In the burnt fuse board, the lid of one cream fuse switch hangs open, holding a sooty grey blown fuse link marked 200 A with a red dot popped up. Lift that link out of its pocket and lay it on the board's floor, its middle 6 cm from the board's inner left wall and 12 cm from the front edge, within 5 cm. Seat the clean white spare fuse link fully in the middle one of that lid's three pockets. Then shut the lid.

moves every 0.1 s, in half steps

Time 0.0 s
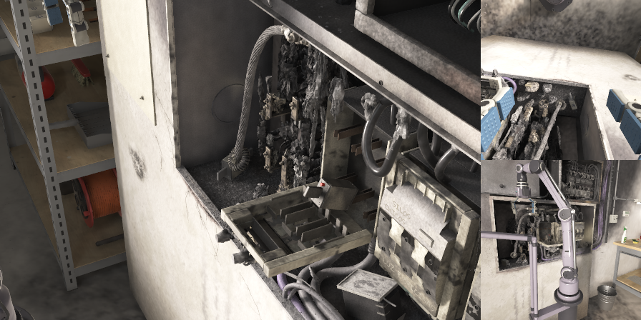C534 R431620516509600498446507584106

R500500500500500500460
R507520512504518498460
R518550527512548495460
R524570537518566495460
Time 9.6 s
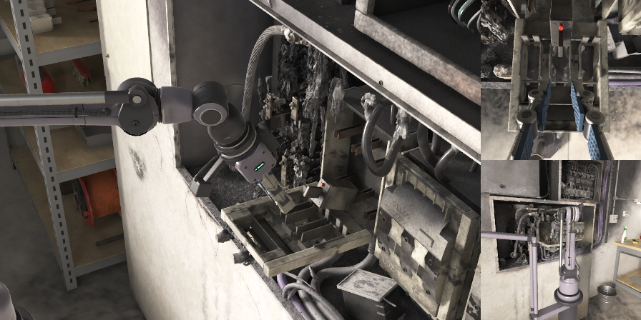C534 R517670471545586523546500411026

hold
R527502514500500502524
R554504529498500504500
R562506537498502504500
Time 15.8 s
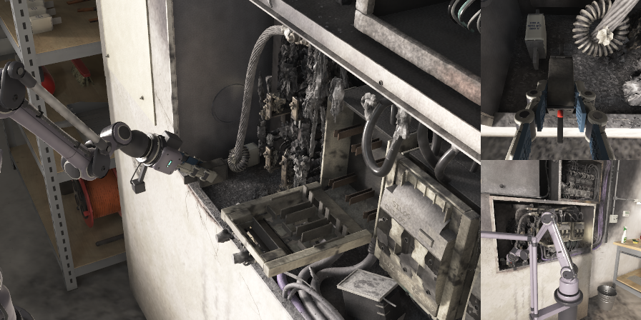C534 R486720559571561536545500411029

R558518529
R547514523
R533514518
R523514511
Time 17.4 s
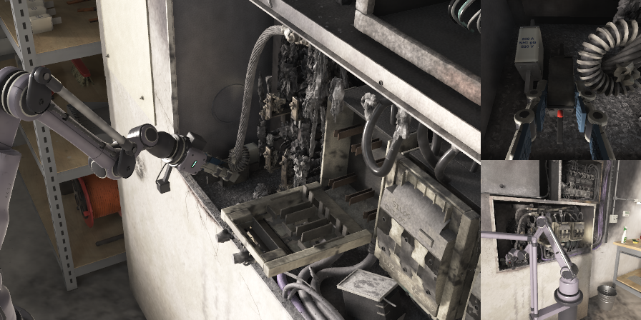C534 R496724565571561536545500411029

R500500500500500500510
R500502500
R500504500
hold
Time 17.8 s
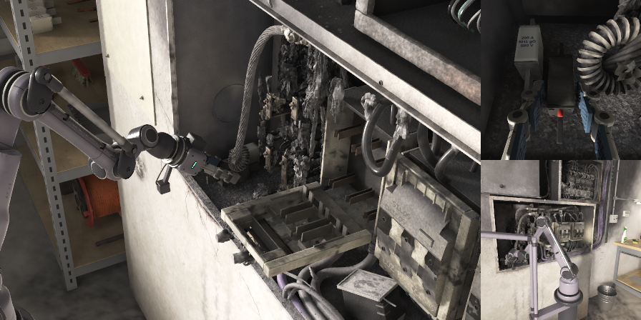C534 R496725565571561536545500411039

hold
hold
R496496496
R481484489
R467470486498500502500
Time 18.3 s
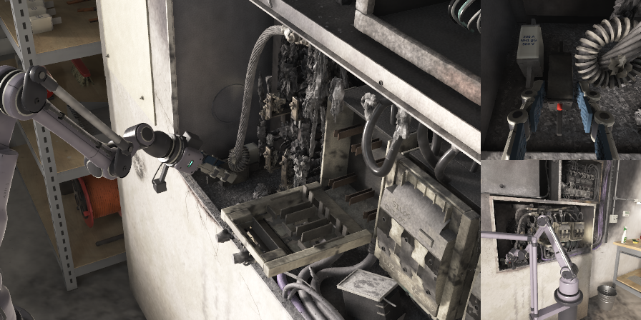C534 R493722563571561536545500411039

R459452488496498506500
R462440498493496512500
R479442515489496521500
R496448530488496527500
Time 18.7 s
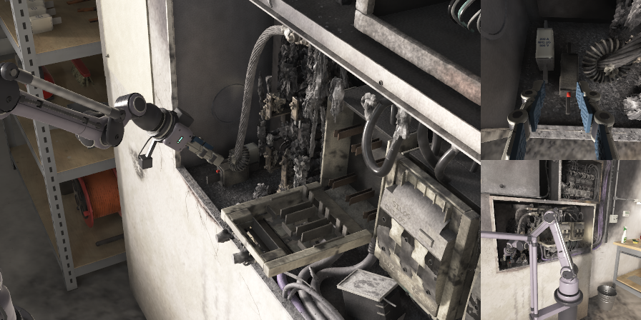C534 R487712564564569534547499412039

R504450538486494527500
R504454534485494525500
R501474518
R500492506
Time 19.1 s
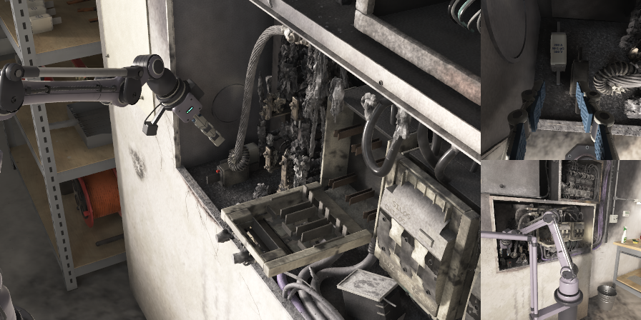C534 R487702570550582528550500413039

R500500502
R500502500500500500500
R500502500
hold
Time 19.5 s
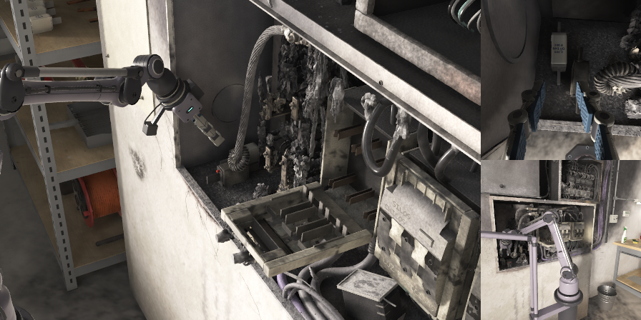C534 R487702570550582528550500413039

R506504504502500500503
R527522516504500496500
R546540529504500492500
R554548537506500492500
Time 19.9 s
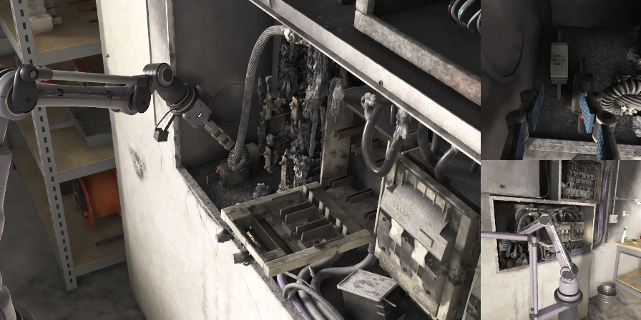C534 R493707574552580530550500413042

R554550535506500492500
R550552531
R542550526502500498500
R531540518
